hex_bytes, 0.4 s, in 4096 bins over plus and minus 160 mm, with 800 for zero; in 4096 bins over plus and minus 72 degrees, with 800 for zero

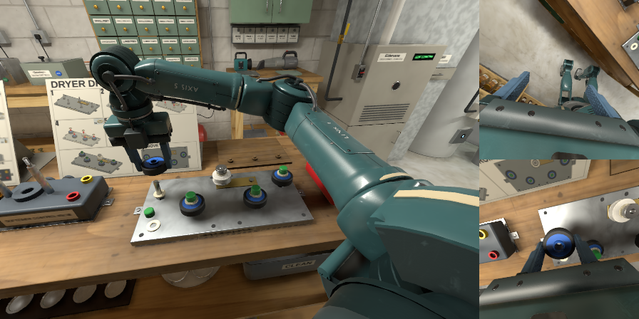R -201 260 362, -1 99 11, 99 0 16, 55. L -385 80 -25, 0 100 -1, 80 1 60, 110. Base. Head -37 34. Camera 382, 0 56 83, 100 0 0

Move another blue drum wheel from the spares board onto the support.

7CD7A1840800800800956800800800800800800000800800800800800
